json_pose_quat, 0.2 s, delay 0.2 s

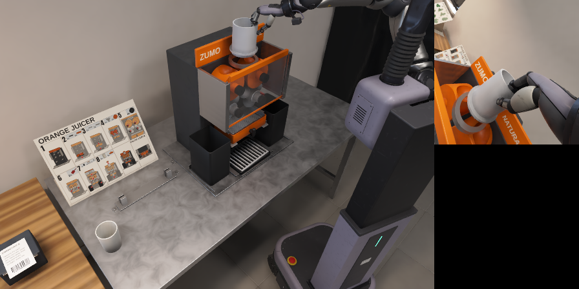R 425 263 1323, 26 31 -91, 59 70 40, 0, tips 13 32 104, 18 44 105, 3 45 105, -11 53 101. Base. Camera -525 791 1775, 69 -27 -68, -37 -93 0
{"arm": {"position": [0.425, 0.263, 1.323], "rotation": [0.067, 0.338, 0.918, 0.195], "gripper": 0.000, "thumb": [0.013, 0.032, 0.104], "index": [0.018, 0.044, 0.105], "middle": [0.003, 0.045, 0.105], "ring": [-0.011, 0.053, 0.101]}, "base": [0.000, 0.000, 0.000]}

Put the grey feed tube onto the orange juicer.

{"arm": {"position": [0.425, 0.263, 1.312], "rotation": [0.065, 0.338, 0.919, 0.191], "gripper": 0.001, "thumb": [0.013, 0.047, 0.098], "index": [0.017, 0.037, 0.102], "middle": [0.004, 0.041, 0.103], "ring": [-0.011, 0.052, 0.101]}}
